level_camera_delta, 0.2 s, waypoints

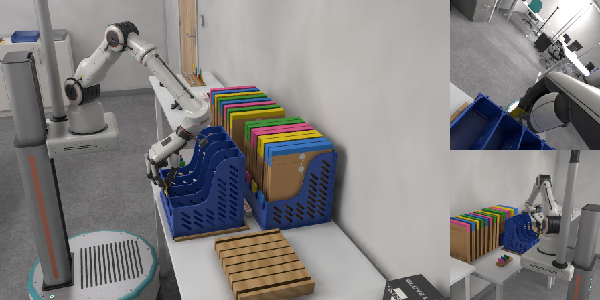R -220 790 1407, -3 100 8, -95 -1 -32, 0, tips 21 57 177, 34 77 178, 9 78 177, -14 60 80, -31 60 72. Base. Camera 958, 0 42 91, 100 0 0

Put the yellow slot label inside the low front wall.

R501504500500502501500t502516495i498492497m499494497r500500500l501500500 B500500500
